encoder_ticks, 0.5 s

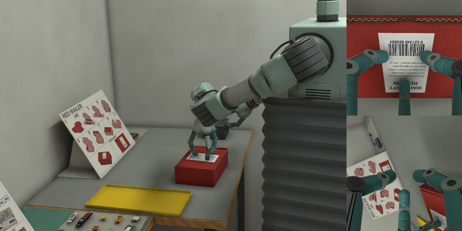R joints 3 45 -25 130 24 -84 -60, 482 -311 948, 81 -10 -58, -35 71 -61, 29, tips 0 -22 147, 20 11 147, -19 11 146. L joints 59 -8 -77 63 90 -109 51, 483 -111 868, 0 0 -100, -62 78 0, 53, tips 0 35 147, 30 -17 147, -30 -17 147. Torso joints 479. Base. Camera -215 1444 1520, 45 -85 -28, -89 -46 -5
2078,2557,1760,3525,2316,1096,1366,29,0,-22,147,20,11,147,-19,11,146,2717,1959,1167,2766,3068,809,2626,53,0,35,147,30,-17,147,-30,-17,147,479,0,0,2048

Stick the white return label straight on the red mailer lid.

2078,2557,1760,3525,2316,1096,1365,29,0,-22,146,20,11,147,-20,11,146,2717,1968,1159,2809,3087,787,2667,53,0,34,147,30,-17,147,-30,-18,147,479,0,0,2048
